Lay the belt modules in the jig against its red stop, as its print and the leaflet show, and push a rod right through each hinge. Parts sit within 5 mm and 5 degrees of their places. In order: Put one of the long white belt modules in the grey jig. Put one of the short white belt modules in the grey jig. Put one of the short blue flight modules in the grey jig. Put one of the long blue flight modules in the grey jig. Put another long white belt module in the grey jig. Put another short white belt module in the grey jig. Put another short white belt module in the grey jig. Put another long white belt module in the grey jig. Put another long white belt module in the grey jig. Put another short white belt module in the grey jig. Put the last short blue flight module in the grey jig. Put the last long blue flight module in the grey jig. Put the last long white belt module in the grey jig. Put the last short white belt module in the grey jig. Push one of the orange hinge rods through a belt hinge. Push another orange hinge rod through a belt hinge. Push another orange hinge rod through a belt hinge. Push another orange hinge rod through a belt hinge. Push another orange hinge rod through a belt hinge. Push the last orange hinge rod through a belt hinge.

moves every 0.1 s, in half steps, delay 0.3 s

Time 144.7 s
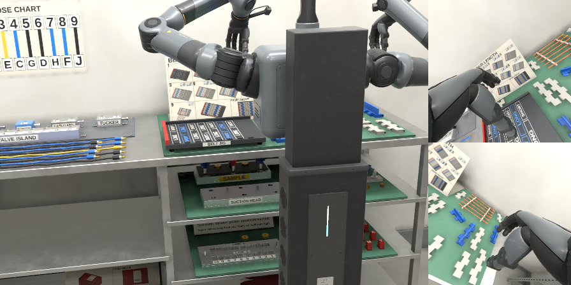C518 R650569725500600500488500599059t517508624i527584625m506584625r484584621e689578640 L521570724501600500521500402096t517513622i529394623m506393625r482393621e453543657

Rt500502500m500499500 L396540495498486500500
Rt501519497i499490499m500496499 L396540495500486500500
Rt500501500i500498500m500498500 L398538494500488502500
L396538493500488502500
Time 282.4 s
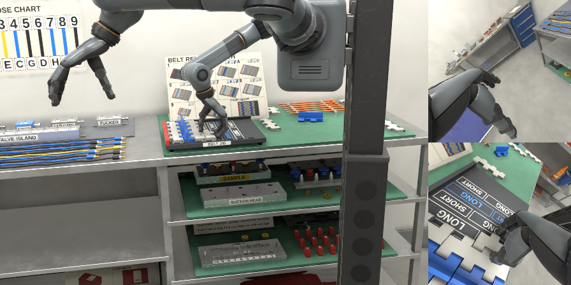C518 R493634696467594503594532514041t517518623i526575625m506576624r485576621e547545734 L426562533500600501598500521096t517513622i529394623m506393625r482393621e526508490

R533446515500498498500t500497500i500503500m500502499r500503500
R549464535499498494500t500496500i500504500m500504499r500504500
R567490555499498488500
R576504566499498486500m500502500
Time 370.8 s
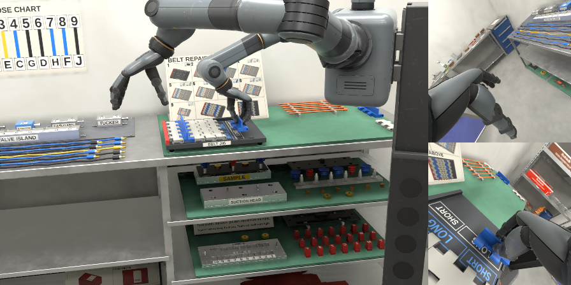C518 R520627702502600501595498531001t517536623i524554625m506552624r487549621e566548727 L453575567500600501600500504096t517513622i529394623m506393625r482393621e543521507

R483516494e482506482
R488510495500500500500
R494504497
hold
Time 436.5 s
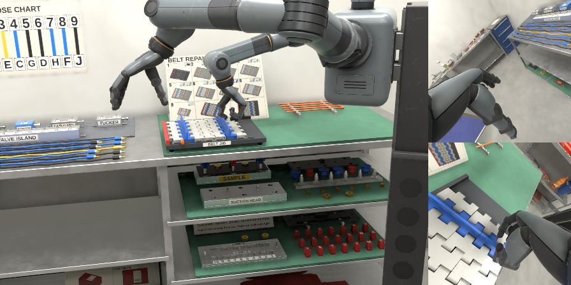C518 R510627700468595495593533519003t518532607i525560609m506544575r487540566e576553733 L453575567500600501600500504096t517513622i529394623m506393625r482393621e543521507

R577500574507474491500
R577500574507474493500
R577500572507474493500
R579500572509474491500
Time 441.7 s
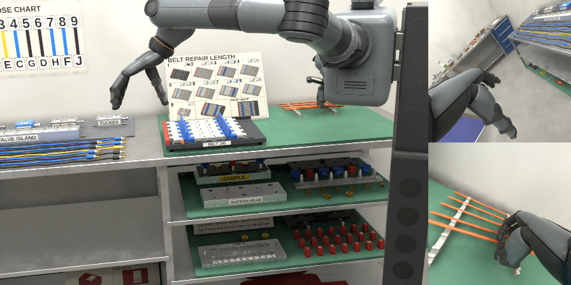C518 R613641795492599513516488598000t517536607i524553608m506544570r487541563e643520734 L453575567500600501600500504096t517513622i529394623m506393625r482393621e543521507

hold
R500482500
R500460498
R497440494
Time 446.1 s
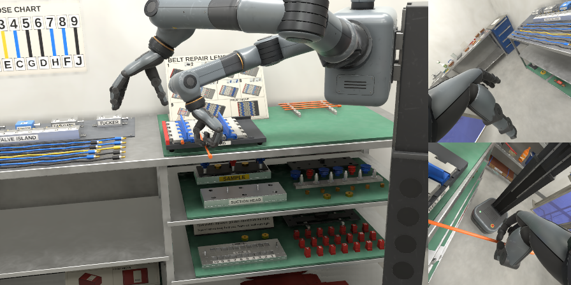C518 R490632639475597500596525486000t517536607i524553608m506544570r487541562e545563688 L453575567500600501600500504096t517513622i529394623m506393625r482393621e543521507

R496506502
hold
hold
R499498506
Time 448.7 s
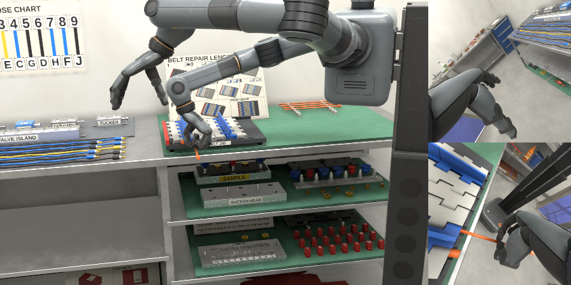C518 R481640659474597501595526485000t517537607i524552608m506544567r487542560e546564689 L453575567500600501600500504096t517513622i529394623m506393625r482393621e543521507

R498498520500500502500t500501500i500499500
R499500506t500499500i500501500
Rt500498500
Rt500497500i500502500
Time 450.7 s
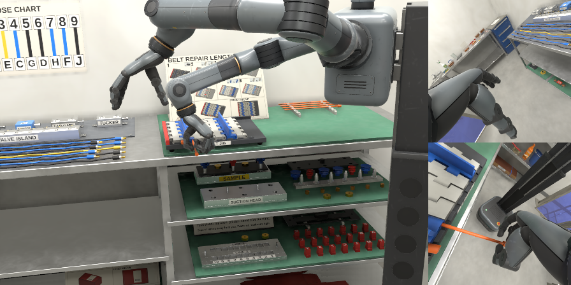C518 R482640649473596501595527485007t517530607i525563609m506544575r487540567e545565683 L453575567500600501600500504096t517513622i529394623m506393625r482393621e543521507

hold
R500500502
hold
hold
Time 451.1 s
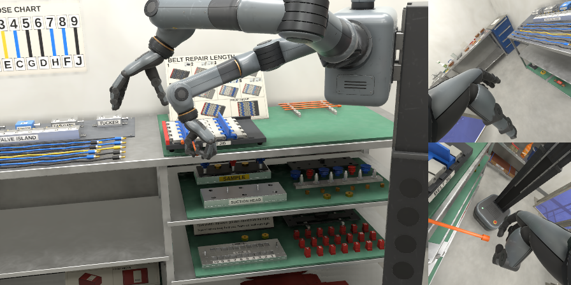C518 R484641639473596501595527485007t517530607i525563609m506544575r487540567e544565678 L453575566500600501600500504096t517513622i529394623m506393625r482393621e543521507

R511508507
R520514518
R515512534
R501506544
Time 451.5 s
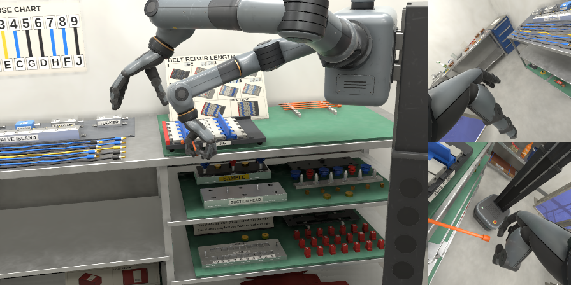C518 R484641639473596501595527485007t517530607i525563609m506544575r487540567e544565678 L453575567500600501600500504096t517513622i529394623m506393625r482393621e543521507

R494502554
R491500565
R488498579
R487498587
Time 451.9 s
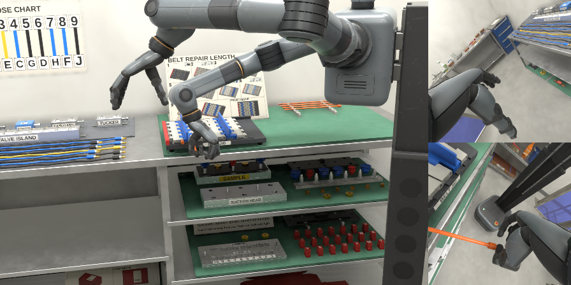C518 R486643646473596501595527485007t517530607i525563609m506544575r487540567e546566685 L453575567500600501600500504096t517513622i529394623m506393625r482393621e543521507

R490498581
R491498567
R493498552
R496498536
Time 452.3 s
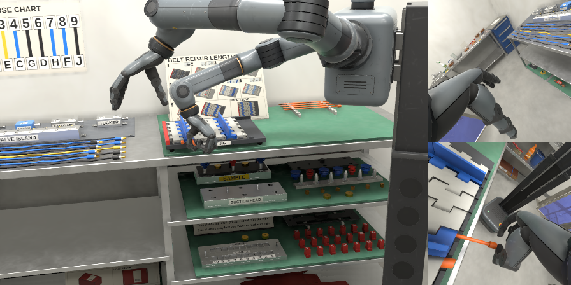C518 R484643659473596501595527485007t517530607i525563609m506544575r487540567e547565693 L453575567500600501600500504096t517513622i529394623m506393625r482393621e543521507

R498498518
hold
hold
hold
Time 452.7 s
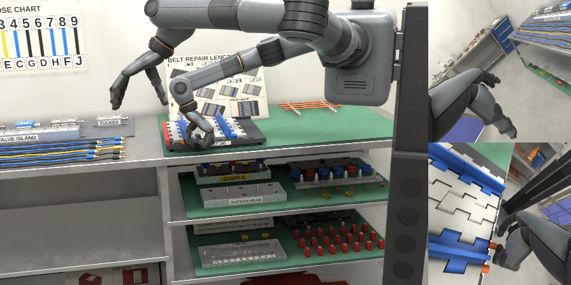C518 R482642674473596501595526485007t517530607i525563609m506544575r487540567e548564696 L453575567500600501600500504096t517513622i529394623m506393625r482393621e543521507

R503484490
R508468481
R522450486
R538440500500498498500t500502500i500498500
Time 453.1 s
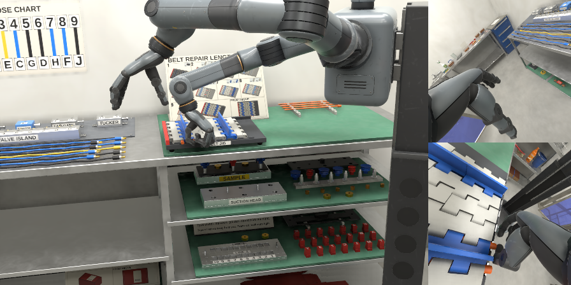C518 R482642674473596501595527485007t517530607i525563609m506544575r487540567e548564697 L453575567500600501600500504096t517513622i529394623m506393625r482393621e543521507

R554442526500492496500i500498499m500500499r500500499
R568454547500486496500i500498500m500500501r500499500
R574476566501480494500i500499500m500500499r500500499e554488578
R572494578503474490500i500500501m500500501r500500501
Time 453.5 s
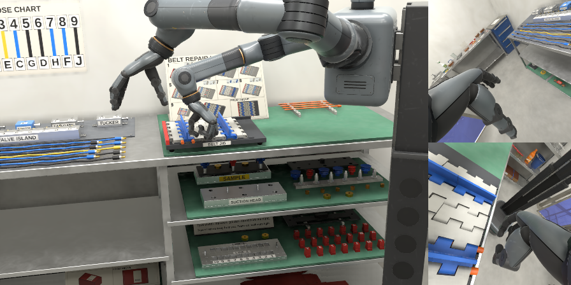C518 R486633672473596501595526486006t517530607i525562609m506544575r487540567e551560705 L453575566500600501600500504096t517513622i529394623m506393625r482393621e543521507

R572500582503474490500t500501500i500499500m500500499r500501500
R572502580503474490500i500501500m500500501
R572502580505472490500
R572500580505474490500
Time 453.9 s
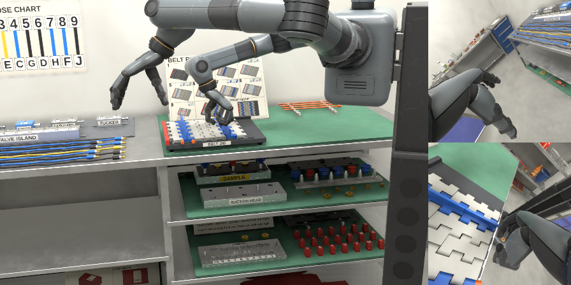C518 R500627683476597499597524497004t517532607i525561609m506544574r487540566e561556721 L453575567500600501600500504096t517513622i529394623m506393625r482393621e543521507

R574500580505474490500r500499500
R572502580505474490500i500499500
R570502580505474492500t500499500
R572500578507474493500
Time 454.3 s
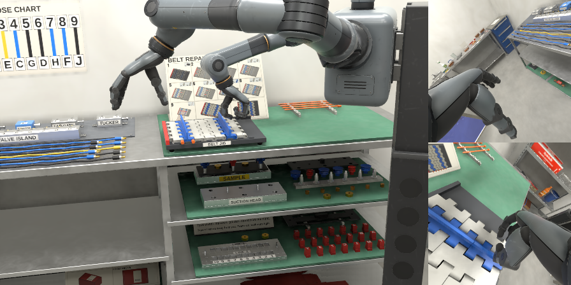C518 R517627702483599497597517520004t517532607i525561609m506544575r487541566e575552733 L453575567500600501600500504096t517513622i529394623m506393625r482393621e543521507

R572500578507474493500
R570500578507474493500
R572500578507474493500
R572500578509474495500
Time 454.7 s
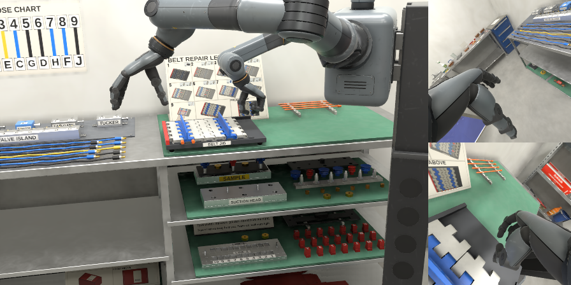C518 R533627720489599498591510540004t517532607i525561609m506544575r487540566e589546740 L453575567500600501600500504096t517513622i529394623m506393625r482393621e543521507

R572500578509474495500
R572500578509472495500
R572500578509472495500
R572500578508474497500
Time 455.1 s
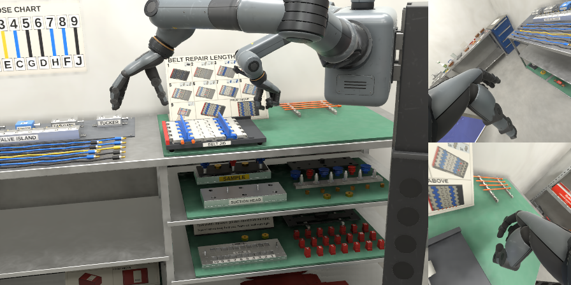C518 R549627737494600502582504558004t517531607i525561609m506544575r487540566e605539744 L453575567500600501600500504096t517513622i529394623m506393625r482393621e543521507

R574502578508474497500
R572500578508474497500
R572500578508474497500
R572500578510474497500
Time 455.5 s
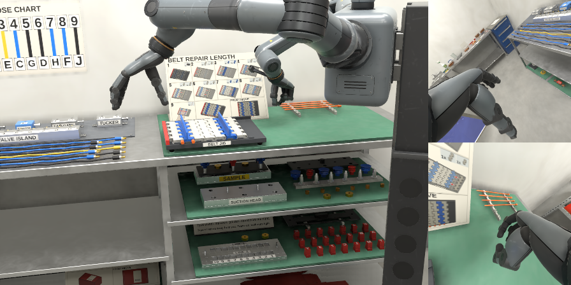C518 R565627754496600506568498573004t517531607i525561609m506544575r487540566e622531743 L453575567500600501600500504096t517513622i529394623m506393625r482393621e543521507

R573498576510474499500
R574498578508472499500
R574500578508472499500
R572500578510474499500
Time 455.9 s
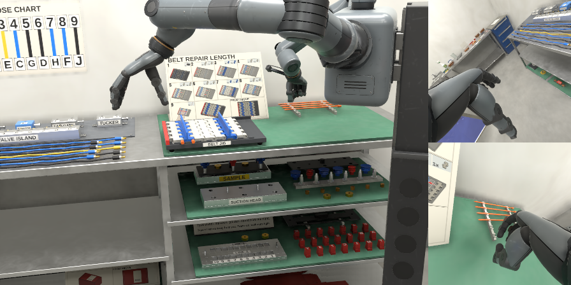C518 R581628772497599512552492585004t517531607i525560609m506544575r487540566e636524738 L453575567500600501600500504096t517513622i529394623m506393625r482393621e543521507

R573500576510474501500e528484479
R571502574510474501500
R560514562508478501500
R545528547506484501500
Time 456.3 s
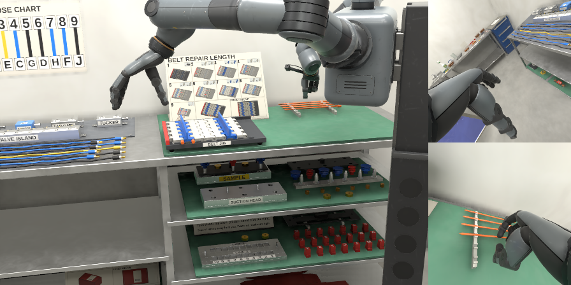C518 R595628787495599516535487593004t517531607i525560609m506544575r487540566e644517732 L453575567500600501600500504096t517513622i529394623m506393625r482393621e543521507

R523536529
R509536511502498500500
R502522502
hold
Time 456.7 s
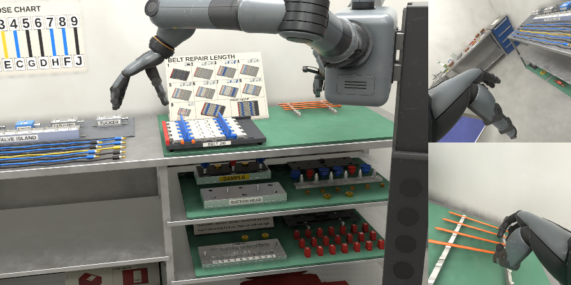C518 R610631802491597521517481597004t517531607i525560609m506544575r487540566e646517731 L453574567500600501600500504096t517513622i529394623m506393625r482393621e543521507

R500500500
hold
R500502500
R500514500
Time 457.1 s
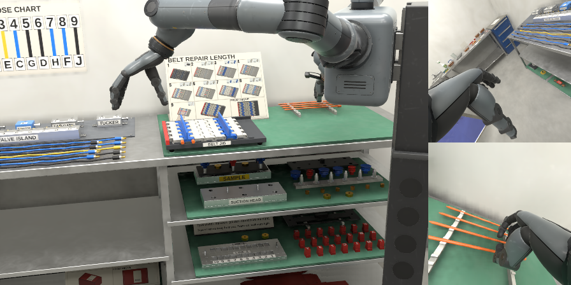C518 R611636804490597521516481597004t517531607i525560609m506544575r487540566e643520734 L453575567500600501600500504096t517513622i529394623m506393625r482393621e543521507

R500526500
R500536500
R500538500
R500532500
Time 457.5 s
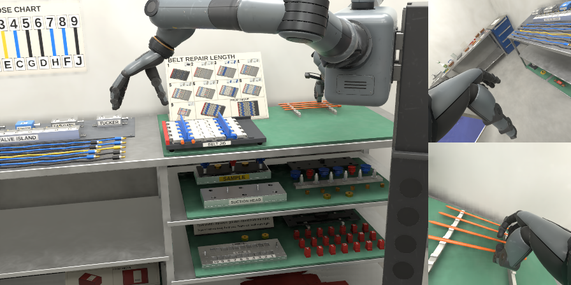C518 R611636804490597522516480597004t517531607i525560609m506544575r487540566e643521734 L453575567500600501600500504096t517513622i529394623m506393625r482393621e543521507

R500522498
R500512498
hold
hold
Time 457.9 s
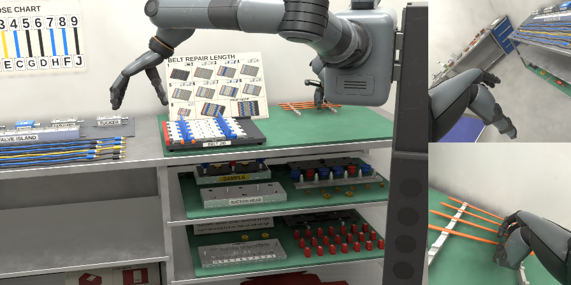C518 R611645804490597521516480597004t517531607i525560609m506544575r487540566e639525737 L453575567500600501600500504096t517513622i529394623m506393625r482393621e543521507

Rt500503500i500498500
Rt500505500i499495500
hold
Rt500504500i499495500
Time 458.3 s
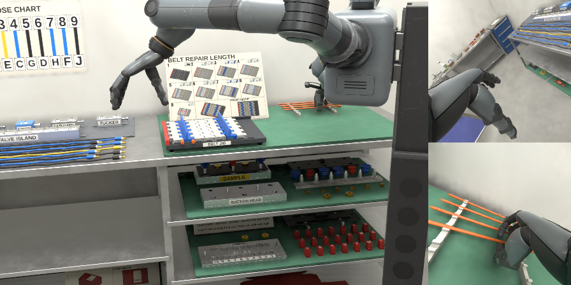C518 R611646804490597521516480597004t517531607i525560609m506544575r487540566e638527738 L453575567500600501600500504096t517513622i529394623m506393625r482393621e543521507

Rt500498500i499495500
Ri499495500
R500500502t501501499i500499499m500500499
Ri500501499m500500497r500501498
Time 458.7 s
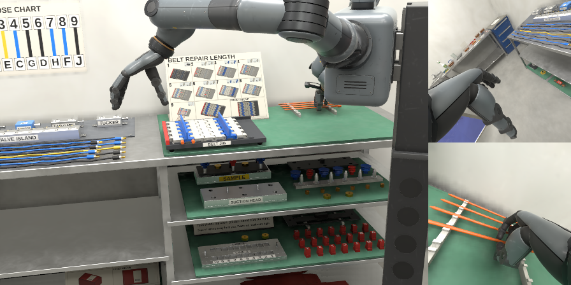C518 R611646804490597521516480597000t517535608i525555609m506544575r487540566e638527738 L453575567500600501600500504096t517513622i529394623m506393625r482393621e543521507

Rt501505499i500500499r500500497
R500494500t500504499m500500497r500500497
R500486500m500500497r500500498
R500478500i500498499
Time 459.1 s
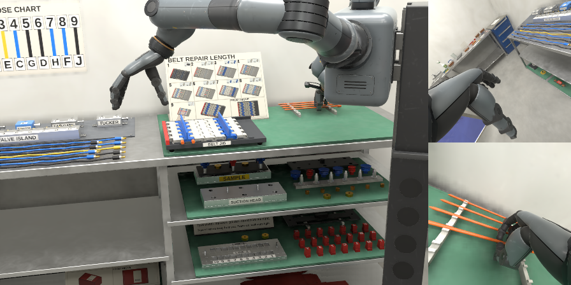C518 R611646804490597521516480597000t517535607i525553608m506544573r487540565e638527738 L453575567500600501600500504096t517513622i529394623m506393625r482393621e543521507

R500476502r500501499
R500476500
R502478500
R500486500
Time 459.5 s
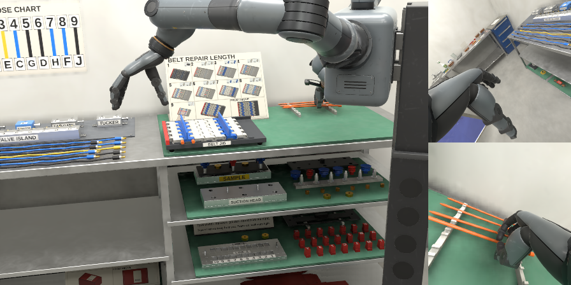C518 R611643804490597522516480597000t517536607i524553608m506544570r487540563e639525737 L453575567500600501600500504096t517513622i529394623m506393625r482393621e543521507

hold
hold
hold
hold
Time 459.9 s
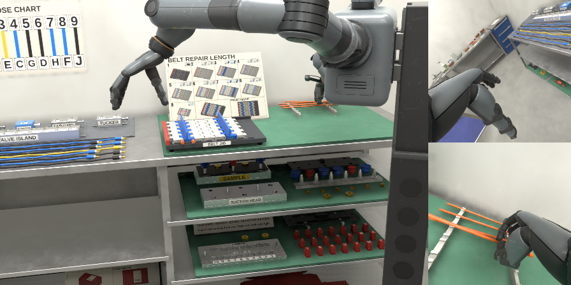C518 R611639804490597522516480597000t517537607i524553608m506544570r487541562e642522735 L453575567500600501600500504096t517513622i529394623m506393625r482393621e543521507

R502480498
R500458498
R497436492
R488428479498504500500e538464462
R471444451494514499500
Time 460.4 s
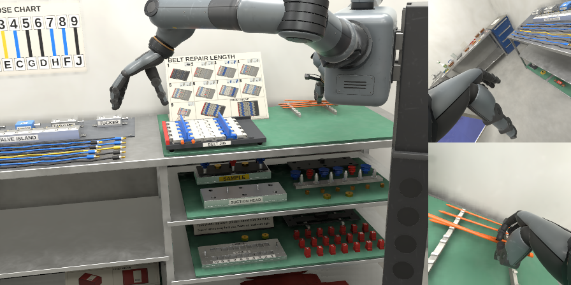C518 R611638804490597521516480597000t517537607i524553608m506544570r487541562e642521734 L453575567500600501600500504096t517513622i529394623m506393625r482393621e543521507

R452470423492520499500
R443488410492524499500
R439498405492526499500
R439502405490526499500
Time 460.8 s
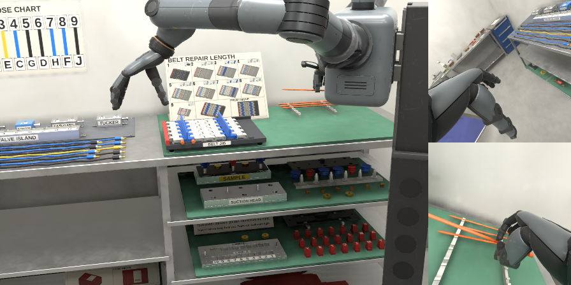C518 R608624799491598520521482596000t517537607i524553608m506544570r487541562e649514728 L453575567500600501600500504096t517513622i529394623m506393625r482393621e543521507

R440504403490526499500
R439504405490526501500
R437502405490526501500
R437502405492526501500
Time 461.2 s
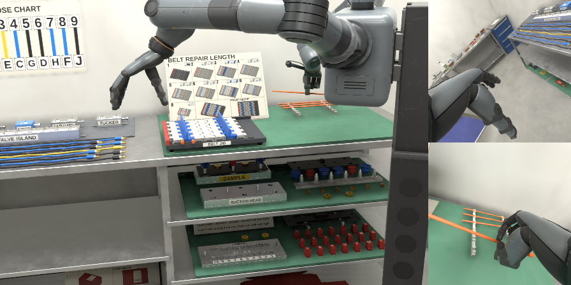C518 R594623776496599515540488591000t517537607i524553608m506544570r487541562e647515729 L453575567500600501600500504096t517513622i529394623m506393625r482393621e543521507

R437502407492526501500
R437504405490526501500
R437504407492524503500e421540528
R437502407492524503500
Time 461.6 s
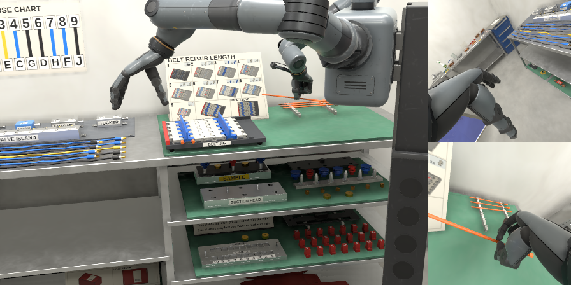C518 R581623755498600510557494582000t517537607i524553608m506544570r487541562e639521736 L453575567500600501600500504096t517513622i529394623m506393625r482393621e543521507

R435500407492524503500
R437502407492526503500
R437502409492526503500
R439502409491524505500
